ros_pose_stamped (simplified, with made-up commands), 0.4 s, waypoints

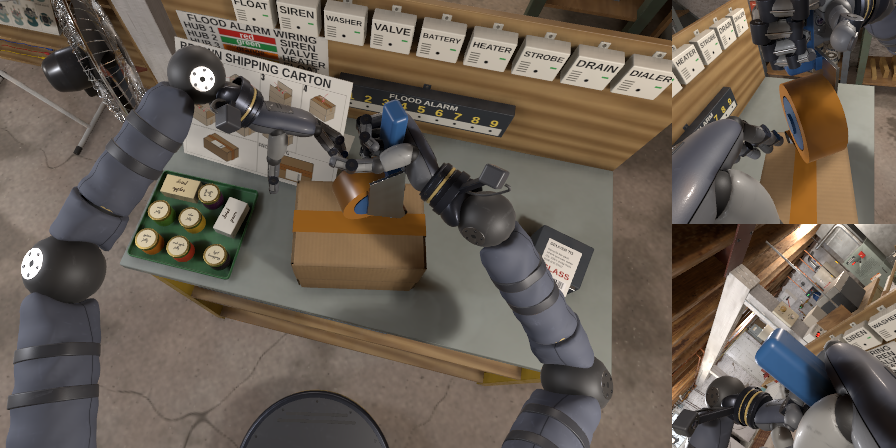R 575 -68 510, 0 100 4, 99 -1 12, 10, tips 15 8 124, 26 27 75, 6 39 65, -9 34 62, -19 27 79. L 582 -15 383, -43 -19 -88, -40 92 0, 96, tips 16 12 123, 21 -106 124, 4 -107 125, -13 -107 121, -28 -104 102. Base. Camera 251 -75 992, 37 2 -93, 3 -100 -1
right_pose: {position: {x: 0.5751, y: -0.0676, z: 0.5099}, orientation: {x: -0.461, y: -0.518, z: -0.539, w: 0.478}}
right_gripper: {position: 0.0101}
right_thumb: {thumb_x: 0.0149, thumb_y: 0.0079, thumb_z: 0.1243}
right_index: {index_x: 0.0260, index_y: 0.0266, index_z: 0.0750}
right_middle: {middle_x: 0.0059, middle_y: 0.0395, middle_z: 0.0652}
right_ring: {ring_x: -0.0090, ring_y: 0.0337, ring_z: 0.0620}
right_little: {little_x: -0.0188, little_y: 0.0270, little_z: 0.0795}
left_pose: {position: {x: 0.5817, y: -0.0154, z: 0.3830}, orientation: {x: 0.199, y: -0.949, z: 0.052, w: 0.238}}
left_gripper: {position: 0.0960}
left_thumb: {thumb_x: 0.0155, thumb_y: 0.0124, thumb_z: 0.1227}
left_index: {index_x: 0.0208, index_y: -0.1059, index_z: 0.1241}
left_middle: {middle_x: 0.0042, middle_y: -0.1068, middle_z: 0.1251}
left_ring: {ring_x: -0.0127, ring_y: -0.1073, ring_z: 0.1211}
left_little: {little_x: -0.0282, little_y: -0.1044, little_z: 0.1022}
base: {forward: 0.0000, left: 0.0000, turn_left: 0.000}

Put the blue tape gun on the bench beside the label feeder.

right_pose: {position: {x: 0.5740, y: -0.0714, z: 0.5111}, orientation: {x: -0.462, y: -0.519, z: -0.538, w: 0.477}}
right_gripper: {position: 0.0110}
right_thumb: {thumb_x: 0.0149, thumb_y: 0.0081, thumb_z: 0.1243}
right_index: {index_x: 0.0266, index_y: 0.0265, index_z: 0.0745}
right_middle: {middle_x: 0.0062, middle_y: 0.0420, middle_z: 0.0603}
right_ring: {ring_x: -0.0090, ring_y: 0.0355, ring_z: 0.0550}
right_little: {little_x: -0.0169, little_y: 0.0277, little_z: 0.0802}
left_pose: {position: {x: 0.5801, y: -0.0185, z: 0.3838}, orientation: {x: 0.199, y: -0.949, z: 0.051, w: 0.237}}
left_thumb: {thumb_x: 0.0151, thumb_y: 0.0127, thumb_z: 0.1225}
left_index: {index_x: 0.0214, index_y: -0.1054, index_z: 0.1241}
left_middle: {middle_x: 0.0041, middle_y: -0.1069, middle_z: 0.1251}
left_ring: {ring_x: -0.0127, ring_y: -0.1071, ring_z: 0.1212}
left_little: {little_x: -0.0277, little_y: -0.1044, little_z: 0.1017}
base: {forward: 0.0001, left: 0.0000, turn_left: -0.213}
